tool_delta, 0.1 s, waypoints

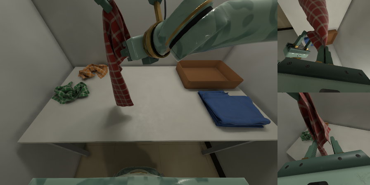R -28 146 319, -52 47 71, 81 1 59, 44. L -88 34 355, 59 75 30, 7 -42 91, 2. Base. Head 0 49. Camera 553, 0 75 66, 100 0 0

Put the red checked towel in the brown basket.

R500501511500500499500 L500500501500500500499 B499500500 E501500
